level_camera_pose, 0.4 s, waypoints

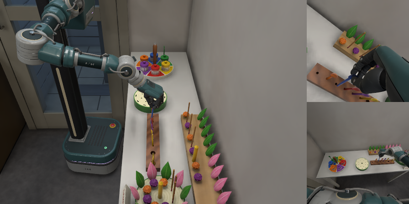R 12 684 797, 0 100 -1, 100 1 3, 0, tips 15 40 124, 23 55 125, 6 50 125, -10 40 59, -22 41 53. Base. Camera 841, 1 64 77, 100 -2 0
R503671449500600499600501503000t500500500i500500500m500500500r500500500l500500500 B500500500

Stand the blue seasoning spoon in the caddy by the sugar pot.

R503669449499600499600501503000t502514494i499493497m500494497r500501498l500501498
